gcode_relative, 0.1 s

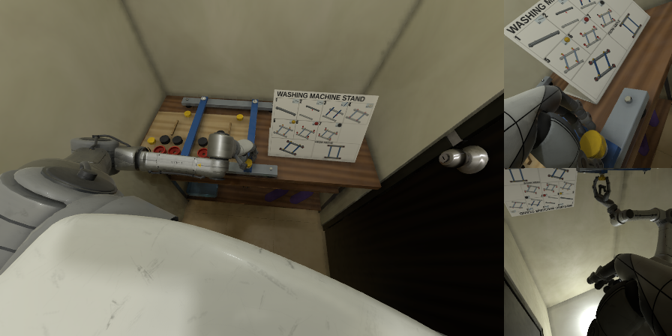R 80 -291 192, 44 -35 82, 52 85 9, 104, tips 9 -10 133, 25 112 135, 7 113 135, -11 113 131. L 500 203 83, 0 -1 -100, -97 26 0, 38, tips 14 -24 134, 26 -78 135, 7 -78 135, -11 -44 71. Base. Camera 115 26 719, 49 20 -85, 38 -93 0

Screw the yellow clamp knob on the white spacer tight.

T2 G91 G1 X0.0 Y0.0 Z0.0 A0.0 B0.0 C0.0 S37.6
